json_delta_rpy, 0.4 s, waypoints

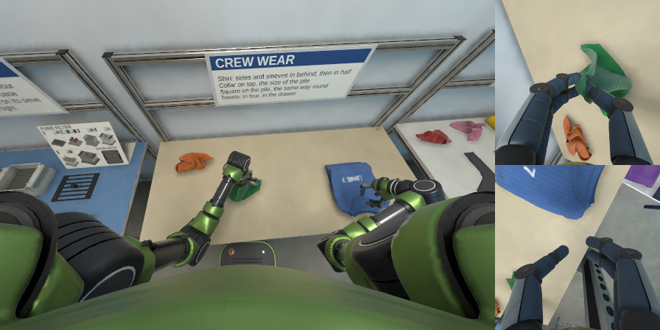R 347 -553 1087, 0 0 -100, -85 -53 0, 26, tips 0 -22 146, 12 21 147, -12 21 146. L 482 -3 1019, 42 -25 -87, -83 28 -49, 0, tips 0 10 144, 12 -3 146, -12 -2 145. Base. Head 0 60. Camera 99 -2 1828, 49 0 -87, 0 -100 0

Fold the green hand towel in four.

{"right": {"position": {"x": 0.2, "y": 0.3, "z": 0.0}, "rotation": {"roll": -0.1, "pitch": 0.0, "yaw": -0.1}, "thumb": {"thumb_x": 0.0, "thumb_y": -0.4, "thumb_z": 0.0}, "index": {"index_x": 0.0, "index_y": 0.4, "index_z": -0.1}, "middle": {"middle_x": 0.0, "middle_y": 0.5, "middle_z": -0.1}}, "left": {"position": {"x": -14.2, "y": 13.4, "z": -13.5}, "rotation": {"roll": 9.1, "pitch": -2.7, "yaw": -18.1}, "thumb": {"thumb_x": 0.0, "thumb_y": -31.0, "thumb_z": -20.5}, "index": {"index_x": 0.0, "index_y": 24.2, "index_z": -15.0}, "middle": {"middle_x": 0.0, "middle_y": 23.5, "middle_z": -14.5}}, "base": {"forward": 0.2, "left": -0.2, "turn_left": 0.0}}
